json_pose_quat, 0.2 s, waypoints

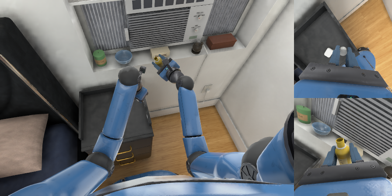R 673 -201 819, 94 27 -22, 35 -75 56, 40. L 504 -64 763, 20 -14 -97, -72 -69 -5, 23. Camera 98 -15 1403, 53 -12 -84, -22 -98 0
{"right": {"position": [0.673, -0.201, 0.819], "rotation": [0.104, 0.703, 0.338, 0.617], "gripper": 0.040}, "left": {"position": [0.504, -0.064, 0.763], "rotation": [0.024, 0.911, -0.394, 0.119], "gripper": 0.023}}

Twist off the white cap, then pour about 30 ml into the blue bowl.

{"right": {"position": [0.721, -0.119, 0.819], "rotation": [0.134, 0.725, 0.423, 0.526], "gripper": 0.031}, "left": {"position": [0.480, 0.016, 0.710], "rotation": [0.010, 0.939, -0.334, 0.074], "gripper": 0.000}}
